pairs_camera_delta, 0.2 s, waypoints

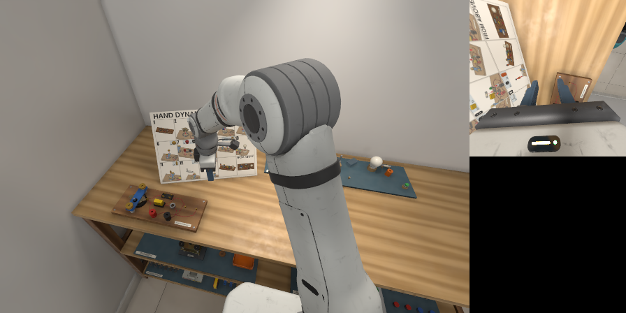R -85 57 762, 1 67 74, 4 74 -67, 39. Base. Camera 730, 0 -71 -71

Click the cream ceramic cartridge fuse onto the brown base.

position x=+56 y=-15 z=+5 rotation rx=+0.5 ry=-2.5 rz=-3.2
